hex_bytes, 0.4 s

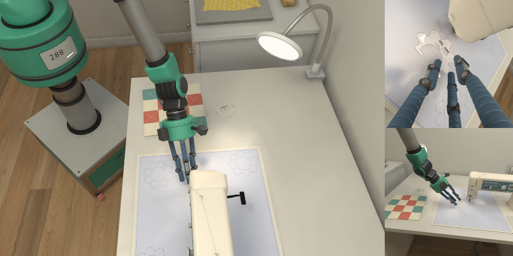R -54 903 453, 14 74 -66, 15 -68 -72, 33. Camera 951, -4 81 58, 100 5 0

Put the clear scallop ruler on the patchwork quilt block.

7FC8077EB800800800C41
